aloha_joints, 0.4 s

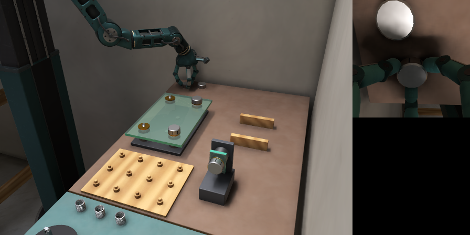R joints -41 21 66 16 -49 155, 425 335 16, 0 0 -100, -50 -87 0, 34, tips 0 -25 152, 23 13 152, -22 13 152. Torso joints 819. Base. Camera 862 -926 619, -32 80 -51, 94 35 -3
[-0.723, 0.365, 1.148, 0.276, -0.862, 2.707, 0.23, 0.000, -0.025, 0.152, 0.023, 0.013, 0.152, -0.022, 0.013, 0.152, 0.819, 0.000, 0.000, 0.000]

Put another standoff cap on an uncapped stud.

[-0.628, 0.285, 1.427, 0.371, -1.113, 2.550, 0.13, 0.000, -0.013, 0.147, 0.009, 0.004, 0.145, -0.006, 0.004, 0.145, 0.819, 0.000, 0.000, 0.000]
